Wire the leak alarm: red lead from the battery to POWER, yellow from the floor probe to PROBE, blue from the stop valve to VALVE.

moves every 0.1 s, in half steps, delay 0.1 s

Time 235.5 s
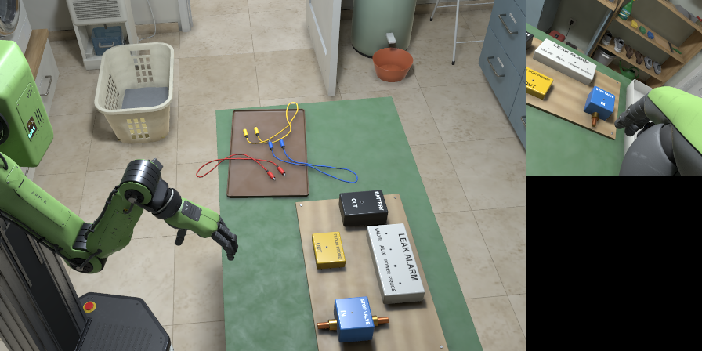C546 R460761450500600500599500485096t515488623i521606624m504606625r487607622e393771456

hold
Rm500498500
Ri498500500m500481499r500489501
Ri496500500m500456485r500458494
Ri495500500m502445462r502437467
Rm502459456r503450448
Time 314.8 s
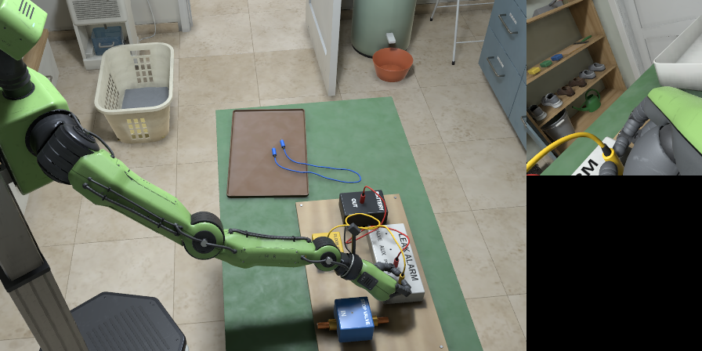C546 R574819464568560543551504414006t523532606i518560608m506545563r490543556e457772465

Rt500499500i500503500
Rt498501499m500499505r500498504
Rt497501499i500501499m500498507r500497506
R500498498t496500499m500498508r500497507
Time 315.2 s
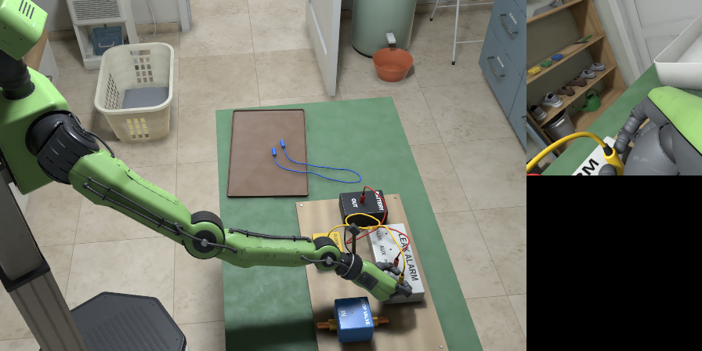C546 R574818464568560543551504414008t522531607i518563608m506544565r490542558e457772465

Rt497500500m500500506r500499506
Rm500501504
hold
Rm500500502r500500501
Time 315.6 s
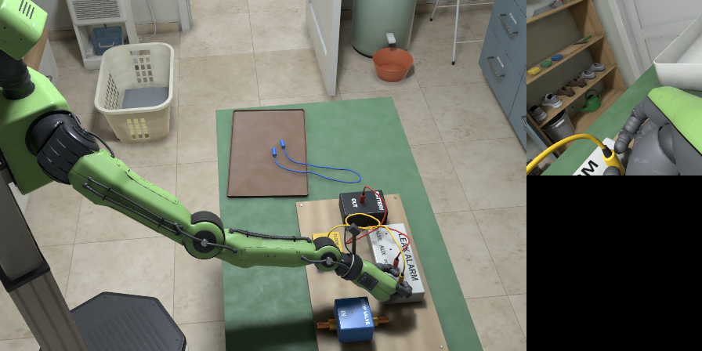C546 R574818463568560543551504414007t518531606i518563608m506544573r490540565e457772465

R500498500
R502494500500502500500
R504490500
R504490500
R504494500
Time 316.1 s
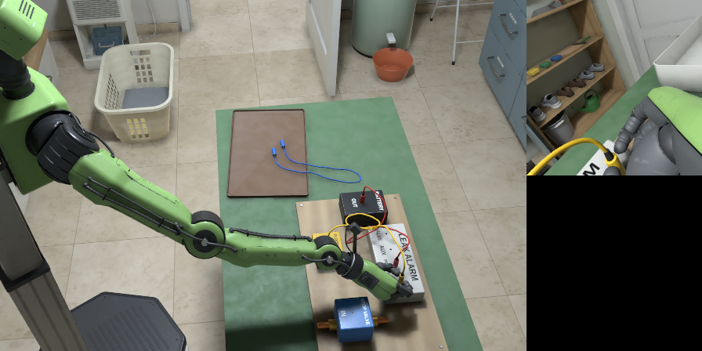C546 R574817463568560542550504413007t518531606i518563608m506543574r490540566e457772465

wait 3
Rt499500500
hold
R500500502
hold
R500500502
hold
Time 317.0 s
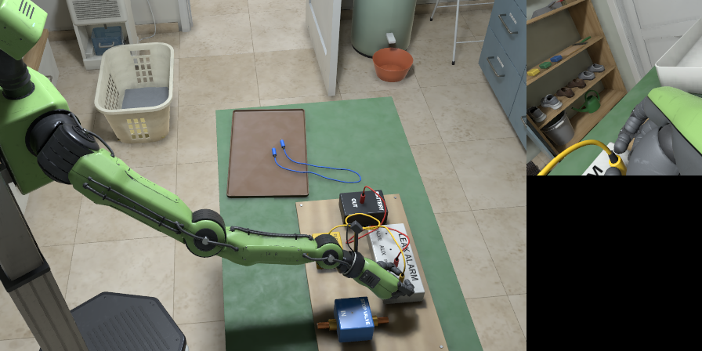C546 R575816464568560542550504413007t517531607i518563608m506543574r490540566e458771466

hold
Rt500505500i500495500
hold
Rt500502500i500495500
Rt501498499i501495500
Ri500499500
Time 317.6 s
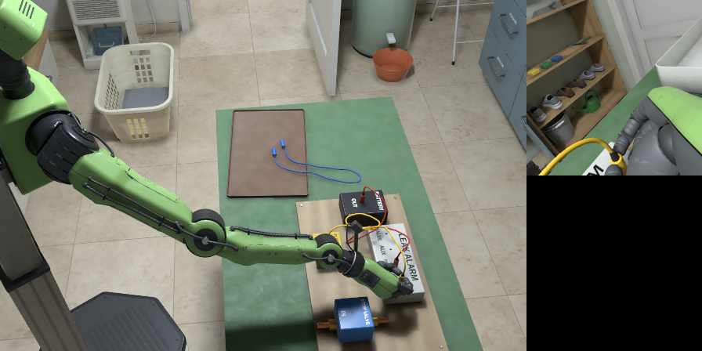C546 R575816464568560542550504413002t517534607i518559608m506543574r490540566e458771466

Rt501508496i501493496m500500498r500500499
Rt502517491i503487491m500500497r500500497
Rt503521488i504482487m500500497
Rm500500497r500500497
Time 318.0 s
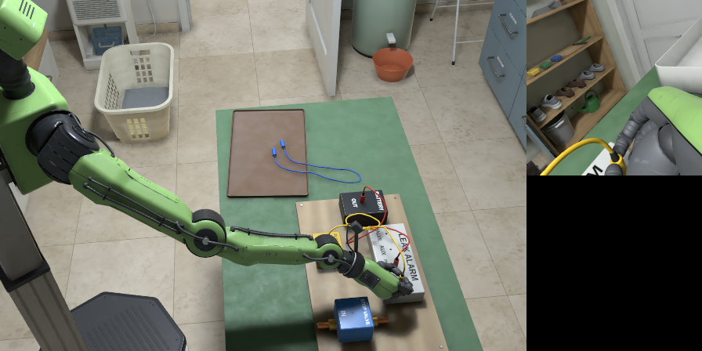C546 R575817464568560542550504413001t517534605i519556607m506543573r490540565e458771466

Rt502516492i503484490m500500497r500500497
Rt501512495i502488493m500500497
Rt501508497i502491495m500500497r500500497
Rt501509496i501490494m500500497r500501497
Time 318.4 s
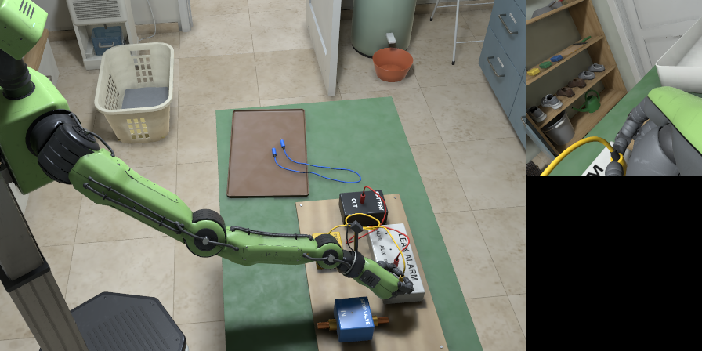C546 R575817464568560542550504413000t518535605i520556608m506543569r490540561e458771466

R500500502t501513493i500487491m500500497
Rt502515492i501485490m500500497r500501498
R498504504500500500500t502517490i501483488r500501498
R498512502500498500500m500501498
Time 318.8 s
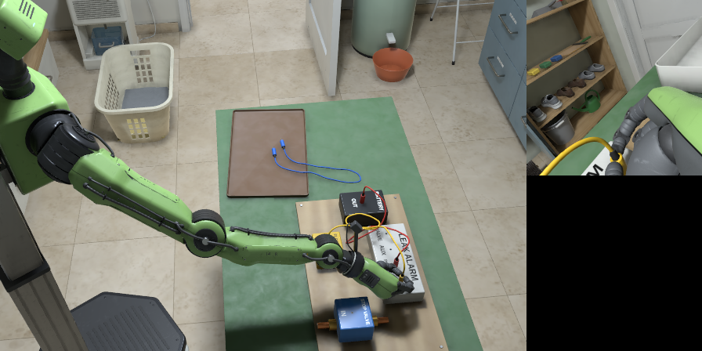C546 R575817464568560542550504413000t518535605i520556608m506544565r490541558e457771466

R498520502t503515492i504485490r500501499
R498526500500498502500t502516492i503483489m500501499r500501499
R498530500500498502500t503518490i504481487
Rt503519490
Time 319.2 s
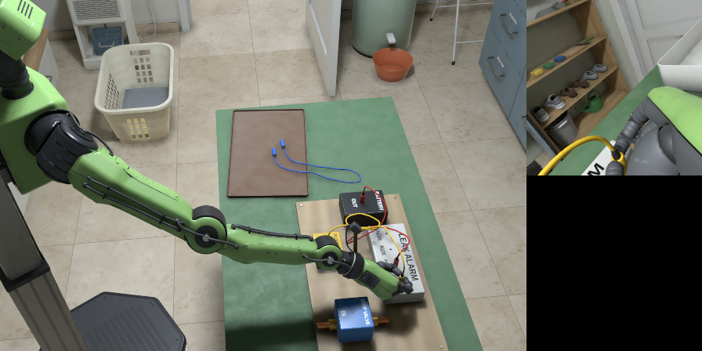C546 R575817464568559543551504414000t518536605i519556607m506545563r490542556e459770468

Ri504481487
hold
hold
R494520500
R494518502
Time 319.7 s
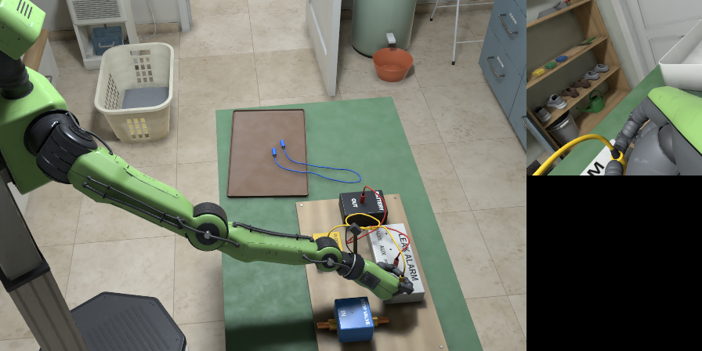C546 R575818464568558544552503415000t519536604i519556607m506545563r490543555e460769468

R496524502
R496530502
R496526502
hold
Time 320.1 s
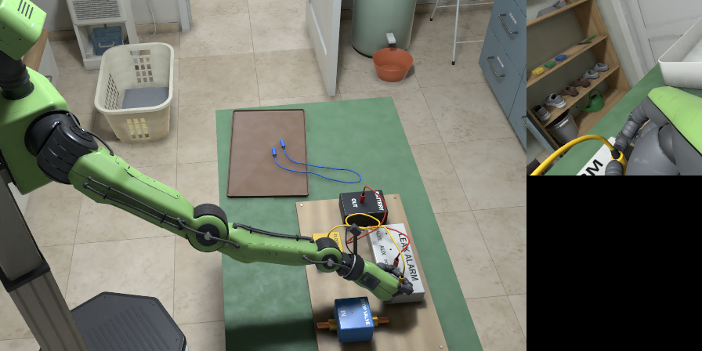C546 R575819464568559544552503415000t518536604i519556607m506545563r490543555e460769469

hold
R496518500
R496510500
R496506500
